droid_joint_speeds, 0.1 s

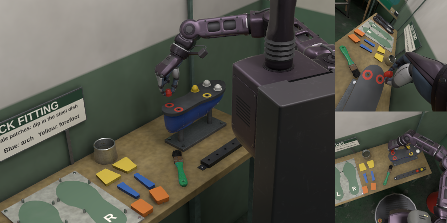R joints 94 13 -100 73 124 -55 -50, 507 99 199, 0 0 -100, -16 99 0, 8, tips 13 25 104, 13 54 105, 6 37 52, -9 35 47, -18 35 43. Torso joints 700. Base. Camera -838 569 959, 82 -28 -50, -35 -93 -5

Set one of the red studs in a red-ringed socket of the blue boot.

[-0.22, -0.20, 0.21, -0.48, 0.11, -0.56, -0.86, 1.00, 0.000, 0.000, 0.000, 0.000, 0.000, 0.000, 0.000, 0.000, 0.000, 0.000, 0.000, 0.000, 0.000, 0.000, 0.000, 0.001, 0.000, 0.000, 0.00]
